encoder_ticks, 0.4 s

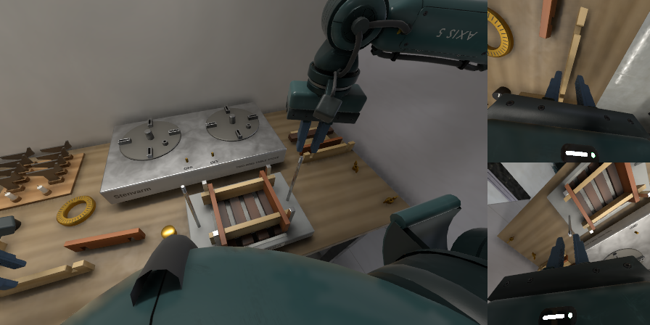R joints 119 64 -101 129 -71 94 -91, 334 -235 1055, 0 1 -100, 41 91 0, 18. L joints 103 88 -117 122 82 -77 -57, 332 392 885, 0 0 -100, -100 2 0, 27. Torso joints 390. Base. Head -18 48. Camera 104 -24 1316, 64 -21 -74, -31 -95 0
3397,2771,902,3512,1244,3113,1010,18,3214,3051,713,3431,2984,1167,1401,27,390,0,0,2048,1843,2593

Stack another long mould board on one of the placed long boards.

3398,2827,863,3427,1202,3136,1067,18,3209,3049,710,3428,2980,1176,1401,27,391,0,0,2048,1844,2593
